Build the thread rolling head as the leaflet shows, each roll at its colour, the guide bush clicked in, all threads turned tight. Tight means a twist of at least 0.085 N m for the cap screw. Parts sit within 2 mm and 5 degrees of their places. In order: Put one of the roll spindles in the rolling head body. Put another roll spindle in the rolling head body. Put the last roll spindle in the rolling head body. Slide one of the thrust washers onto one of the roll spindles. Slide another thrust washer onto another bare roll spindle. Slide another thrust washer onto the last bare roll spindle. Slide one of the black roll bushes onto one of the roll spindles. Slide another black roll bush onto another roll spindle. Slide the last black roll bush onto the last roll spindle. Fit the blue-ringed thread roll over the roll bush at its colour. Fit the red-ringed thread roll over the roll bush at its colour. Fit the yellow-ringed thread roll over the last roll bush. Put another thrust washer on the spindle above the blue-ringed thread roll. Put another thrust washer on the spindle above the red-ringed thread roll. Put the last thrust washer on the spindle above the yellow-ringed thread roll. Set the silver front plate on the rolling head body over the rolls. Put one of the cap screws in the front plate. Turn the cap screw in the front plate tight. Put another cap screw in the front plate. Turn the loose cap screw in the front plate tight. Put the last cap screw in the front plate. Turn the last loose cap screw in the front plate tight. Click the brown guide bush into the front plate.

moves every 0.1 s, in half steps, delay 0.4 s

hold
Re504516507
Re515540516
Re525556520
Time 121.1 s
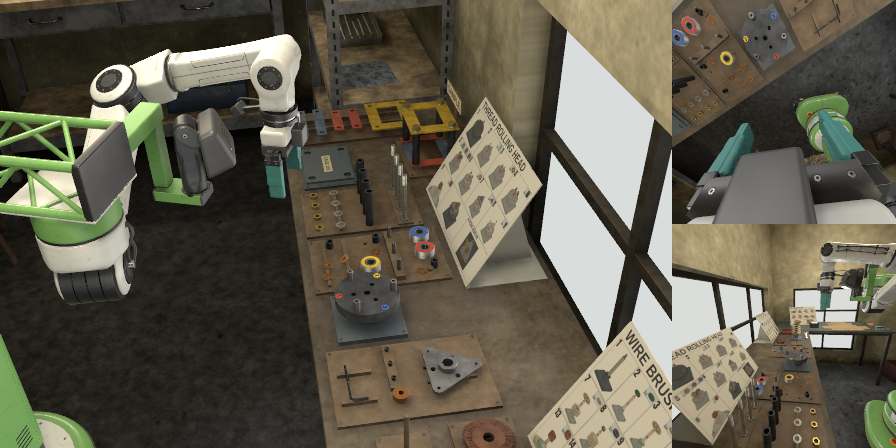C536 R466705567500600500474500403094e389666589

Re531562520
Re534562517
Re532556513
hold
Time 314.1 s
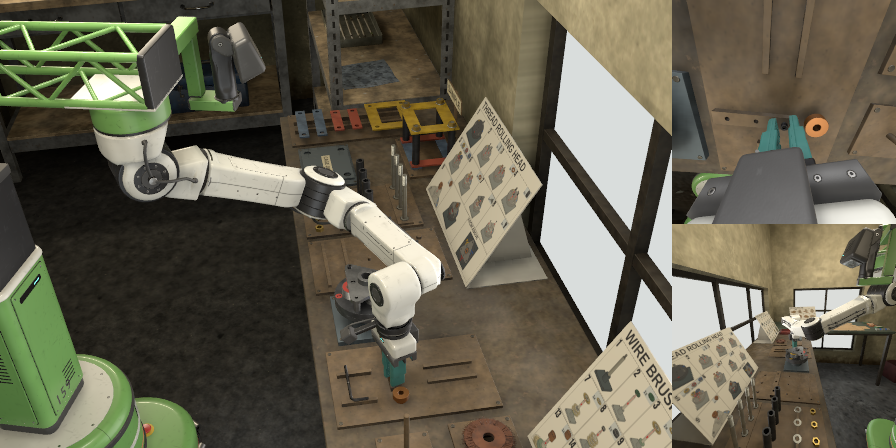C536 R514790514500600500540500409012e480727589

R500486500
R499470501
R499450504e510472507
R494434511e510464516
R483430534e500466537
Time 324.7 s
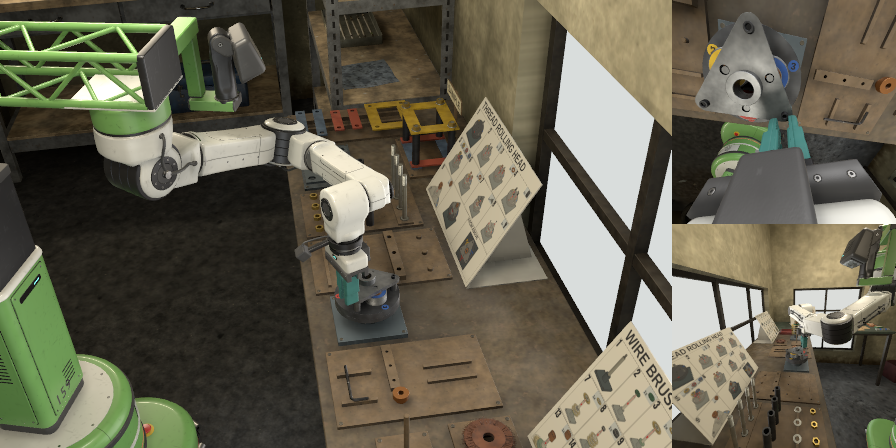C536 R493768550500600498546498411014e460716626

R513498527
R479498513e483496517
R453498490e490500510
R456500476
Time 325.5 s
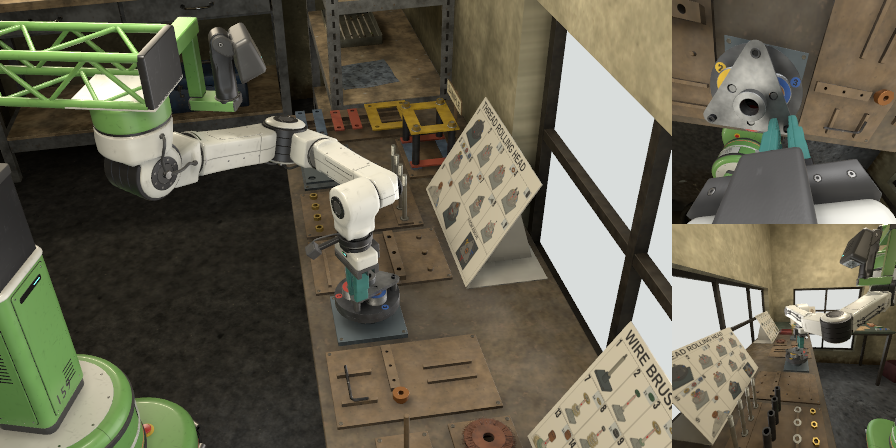C536 R497768552501600499547499412014e461715626

R508500509
R497500506
R497502503
hold
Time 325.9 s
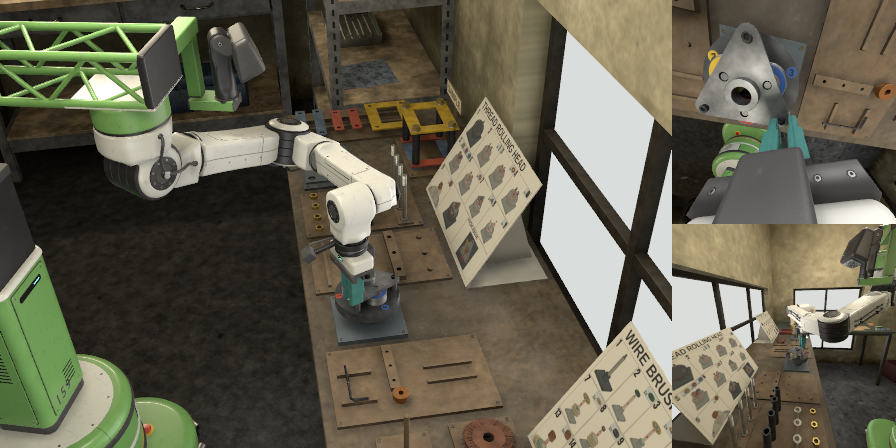C536 R497768550499600501548501412014e463715624

hold
R500500500500500500488
hold
hold
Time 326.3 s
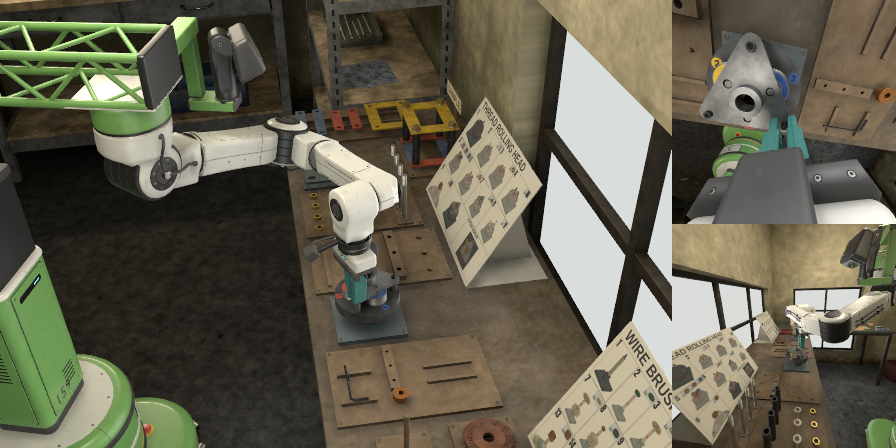C536 R497768551500600500547500412013e462716625

hold
hold
hold
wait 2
R500500500500514500500
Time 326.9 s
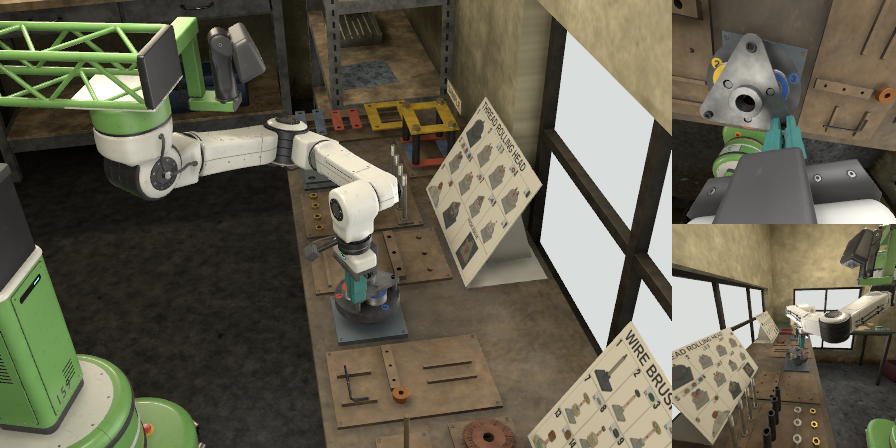C536 R497768551500600500547500412009e462716625

R500500500500526500500
R500500500500534500500
R500500500500534500500
R499500501500534500500e503484503
R499500501500534500500
R499500501500534500500
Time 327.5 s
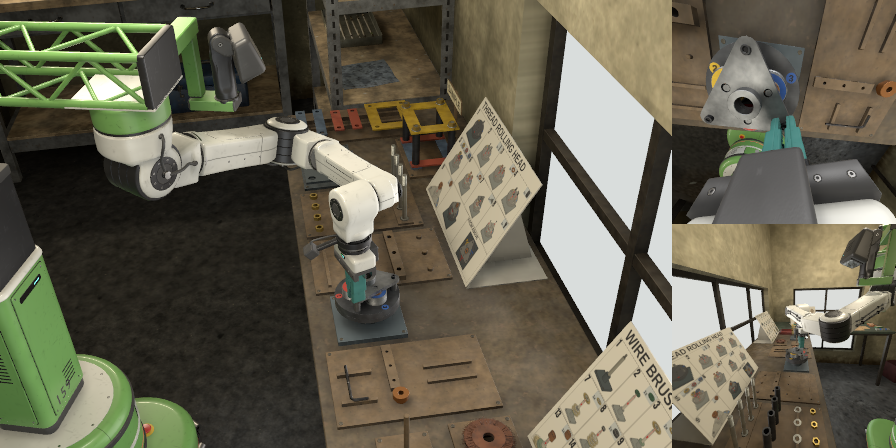C536 R498768551500600500539500408008e462715625

R499500501500532500500
R500500500500520500500
hold
hold
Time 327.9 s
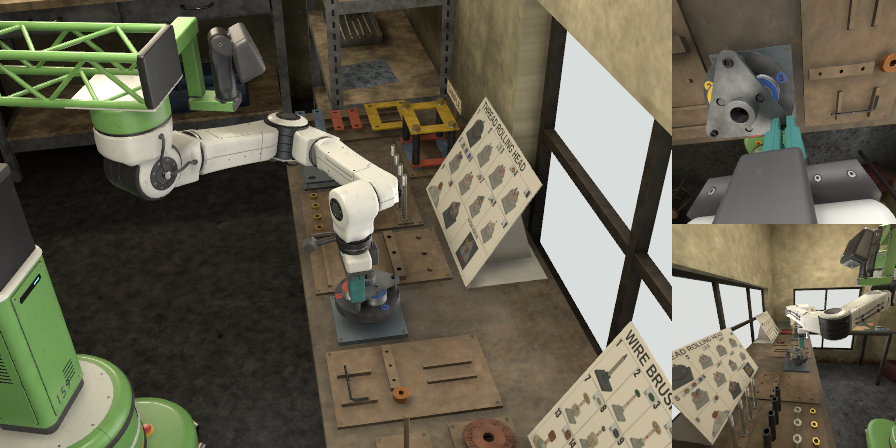C536 R498768551500600500516500401009e462713626

R499500501500500500510
R499500501500500500509
hold
hold
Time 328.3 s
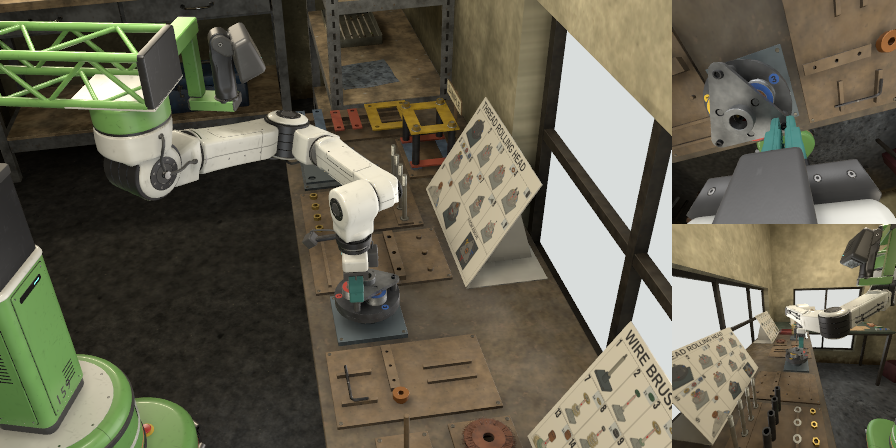C536 R498768551500600500501500400009e462712626

hold
hold
R500498500
R501488499500502500500
R504476493500504500500
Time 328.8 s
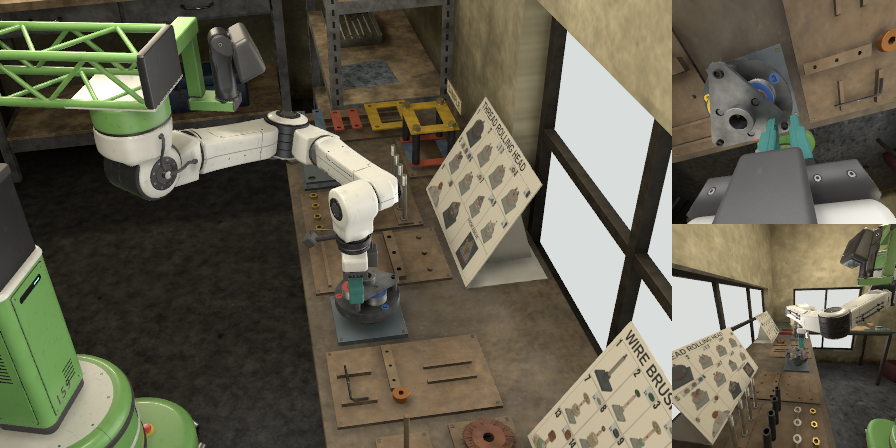C536 R497768551500600500501500400019e462712626

R510476470500514500500
R520486446500526500524
R529504430500534500500e556490440
R533518422500536500500
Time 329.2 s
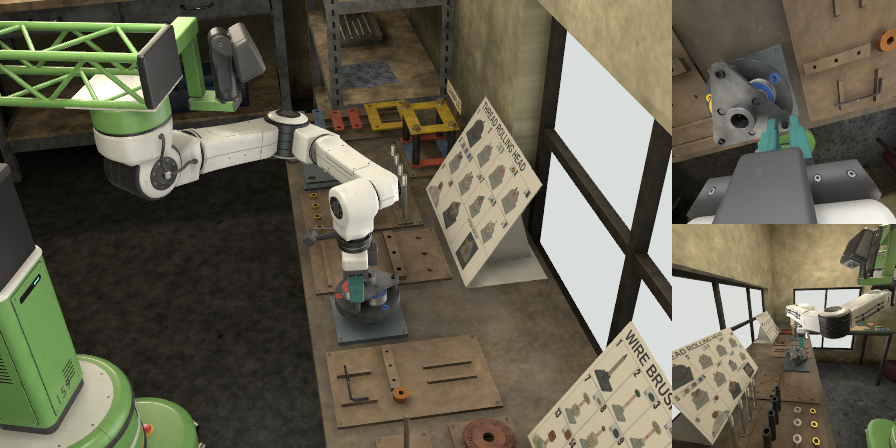C536 R498767551500600500500500400018e462711626

R533526420501538499500
R530530420501538499500
R530532422499538499500
R530534422499538499500
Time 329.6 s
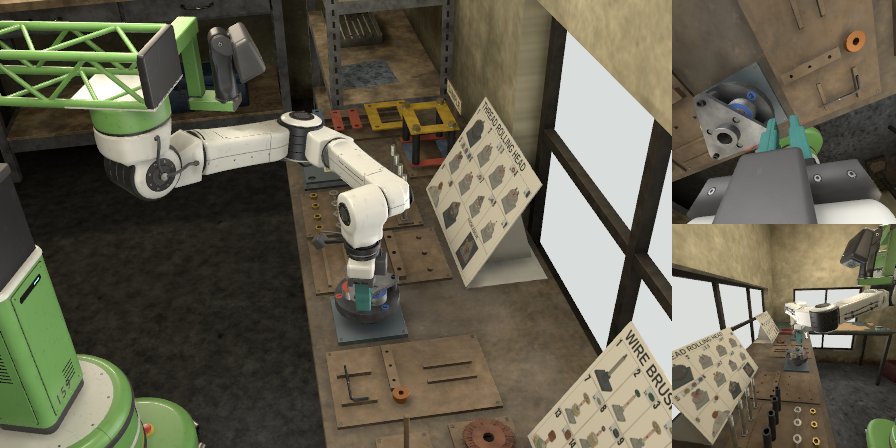C536 R502765540500600500481500402018e470709618

R532538424500538500500e533506425
R530540425500536500500e529508424
R529540432499534499500e522510431
R523540441499530499500
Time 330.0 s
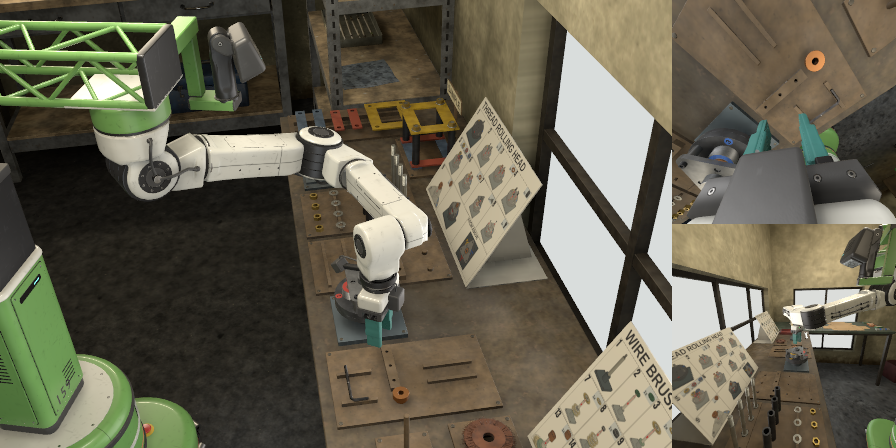C536 R509772523500600500455500411042e480711603

R516534456499520499500
R510526473
R506512489
R501504496
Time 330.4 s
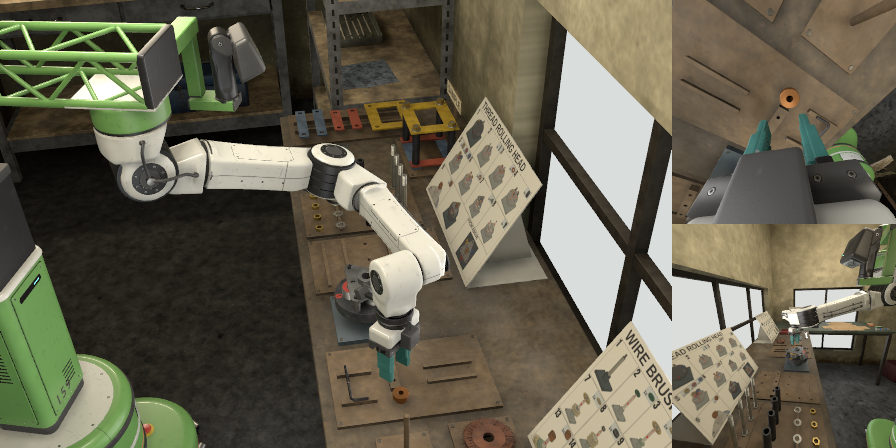C536 R515780508500600500434500425042e486713587

hold
hold
hold
hold
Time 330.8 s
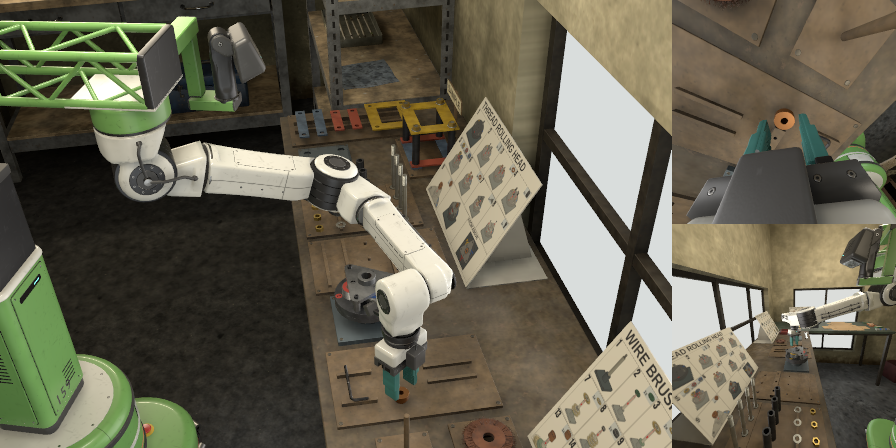C536 R517785503500600500429500429042e487715580

hold
R499508501
R499518501
R500522500
R500520500
R500516500
R500512500
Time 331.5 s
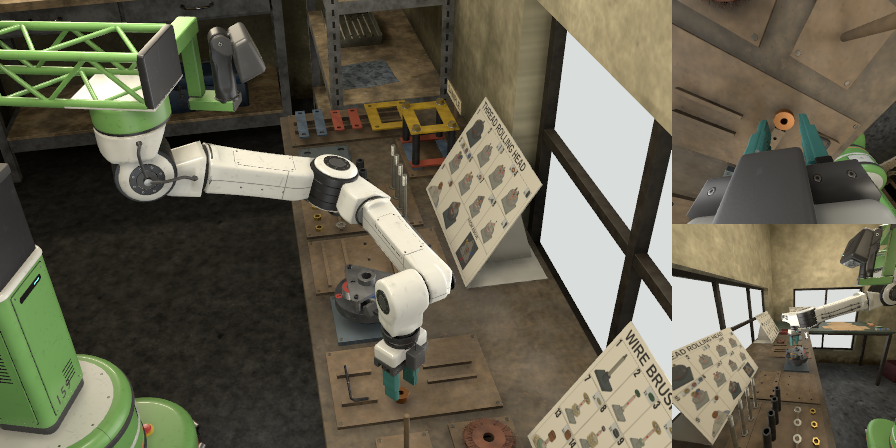C536 R517786503500600500430500429042e487716580

hold
hold
R500498500500500500460
R500498500500500500460
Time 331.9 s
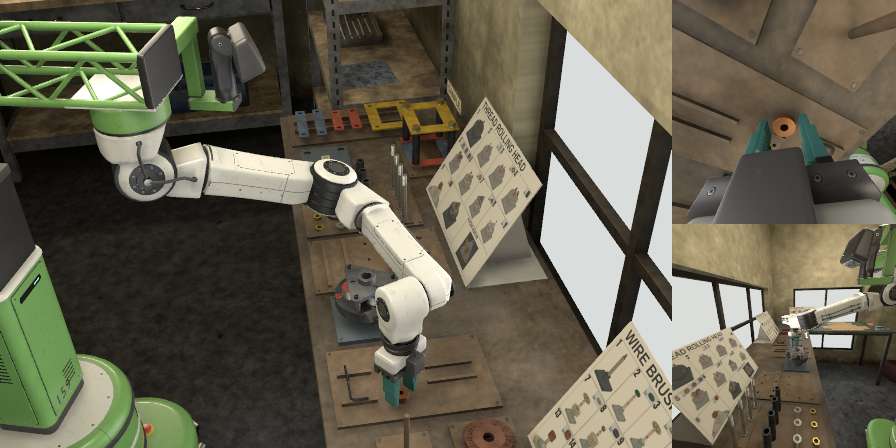C536 R517790503500600500430500429042e487718579

R500498500500500500460
hold
R499500501500500500463
hold
R500498500
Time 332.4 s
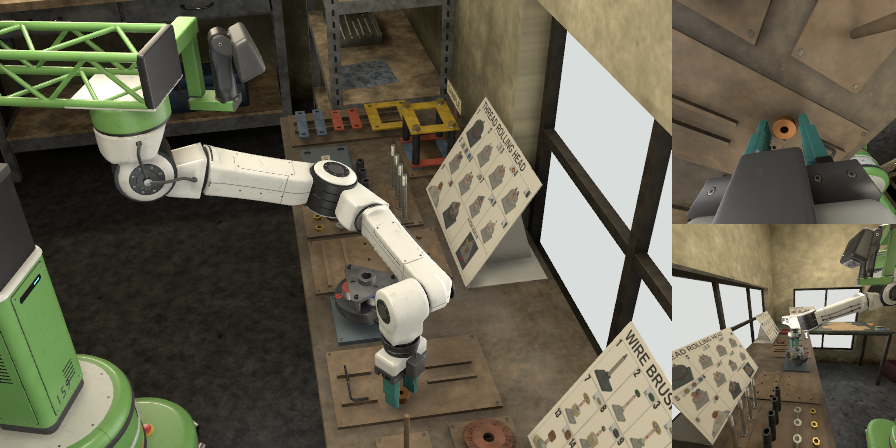C536 R517791503500600500430500429041e487718579

R500484500
R499466504
R496442521503500497500e507462524
R491426542507500496500e504450541
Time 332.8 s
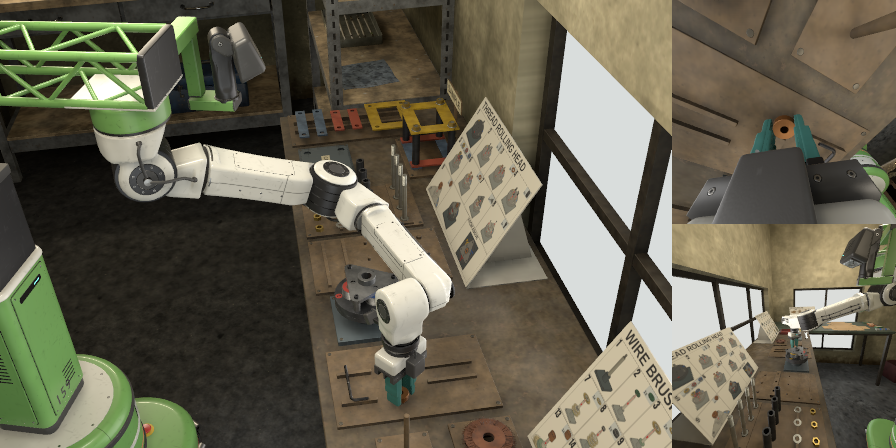C536 R517791503500600500430500429029e487718579

R485424568509500494500e495448564
R480434588506500494500
R478446597507500493500
R475454600509500494500
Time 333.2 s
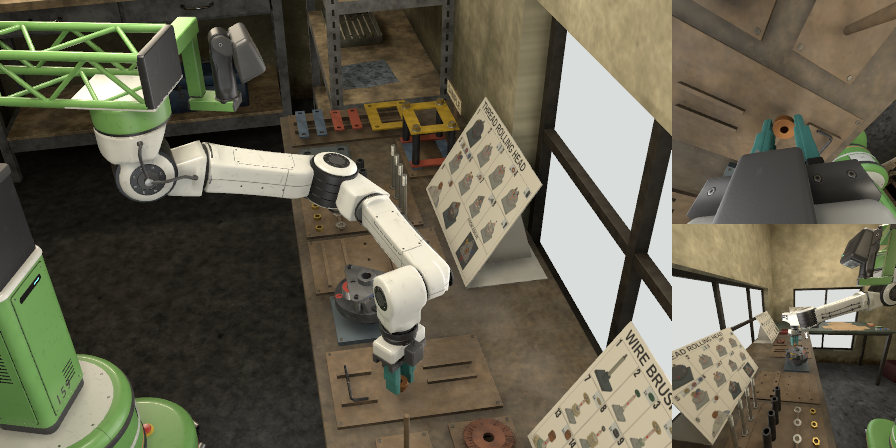C536 R516782506502600501430502429029e487715582

R475460603509500494500e463464585
R475464606507500493500e455462586
R475470606507500493500e447480583
R475474606509500494500e439496583
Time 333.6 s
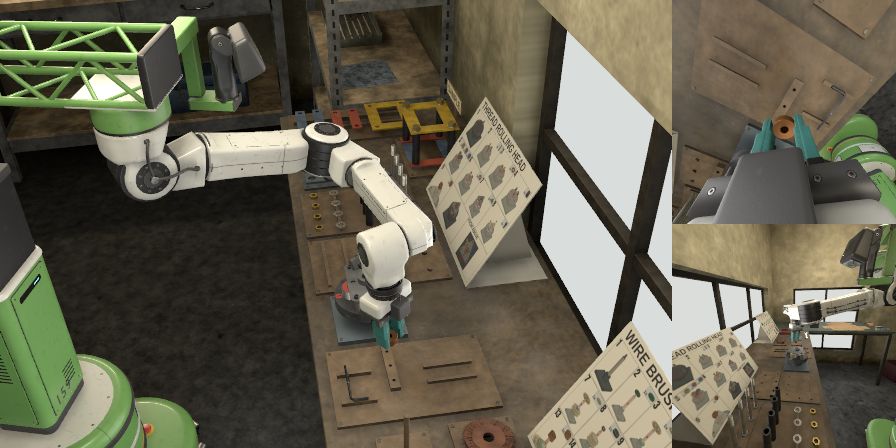C536 R512769524507600506430509429029e484706597

R477478602509500494500e434502579
R478486592507500496500e436512566
R484498566e449516548
R491504540
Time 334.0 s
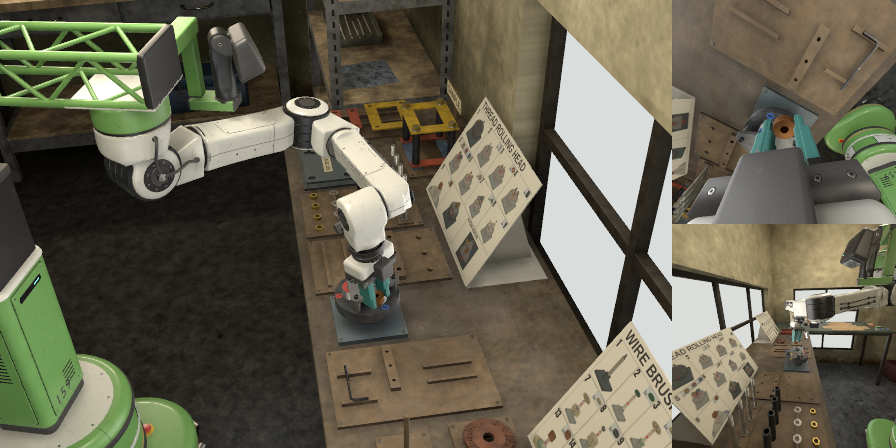C536 R507762546512599511430516430029e475700615

R497504517
hold
hold
R500498500
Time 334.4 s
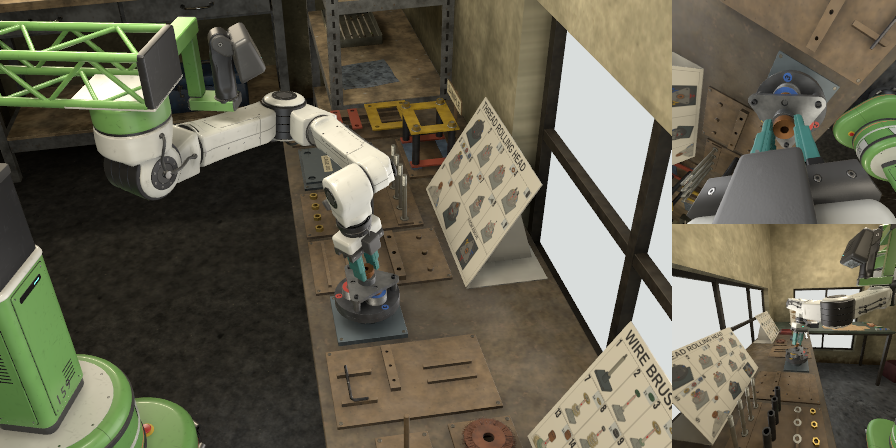C536 R503760563514598515431520431029e462702629

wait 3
R500500500
R501502499
R501504499
R499506499
hold
